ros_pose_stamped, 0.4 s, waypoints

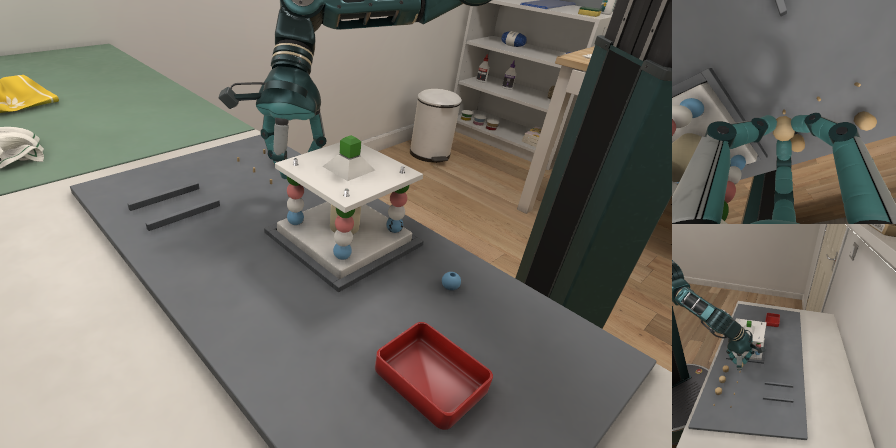R 496 139 74, 0 0 -100, -18 -98 0, 20, tips 0 -18 152, 16 9 152, -16 9 151. Base. Camera 425 835 429, -1 -83 -56, -100 -2 5
pose: {position: {x: 0.4958, y: 0.1386, z: 0.0739}, orientation: {x: -0.996, y: 0.090, z: -0.002, w: 0.000}}
gripper: {position: 0.0201}
thumb: {thumb_x: 0.0000, thumb_y: -0.0184, thumb_z: 0.1516}
index: {index_x: 0.0158, index_y: 0.0091, index_z: 0.1516}
middle: {middle_x: -0.0160, middle_y: 0.0093, middle_z: 0.1515}
base: {forward: 0.0000, left: 0.0000, turn_left: 0.000}

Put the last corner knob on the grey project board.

pose: {position: {x: 0.4959, y: 0.1386, z: 0.0576}, orientation: {x: -0.996, y: 0.089, z: -0.001, w: 0.000}}
gripper: {position: 0.0049}
thumb: {thumb_x: 0.0000, thumb_y: -0.0090, thumb_z: 0.1473}
index: {index_x: 0.0036, index_y: 0.0010, index_z: 0.1446}
middle: {middle_x: -0.0039, middle_y: 0.0022, middle_z: 0.1454}
base: {forward: 0.0001, left: 0.0000, turn_left: 0.000}
